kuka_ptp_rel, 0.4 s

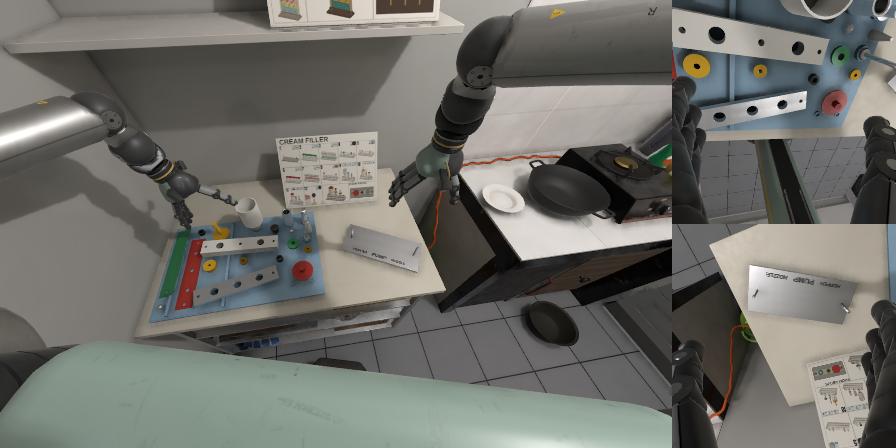R joints 126 28 -123 102 -70 27 70, 534 -166 1198, 0 0 -100, 0 100 0, 126, tips 0 -75 145, 23 74 147, 0 74 147, -23 74 147. L joints 106 70 -113 91 -73 18 -137, 521 429 1090, 6 -26 -96, 34 -90 26, 126, tips 0 76 145, 23 -74 147, 0 -74 147, -23 -74 147. Torso joints 885. Base. Camera 130 9 1603, 59 6 -80, 10 -99 0

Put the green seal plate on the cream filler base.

R: PTP_REL {A1 0.15, A2 -0.03, A3 0.03, A4 -0.09, A5 -0.11, A6 0.19, A7 -0.09}
L: PTP_REL {A1 8.89, A2 0.43, A3 -11.82, A4 1.79, A5 -1.93, A6 -5.64, A7 -4.18}
SET_torso({t1 -1.6})
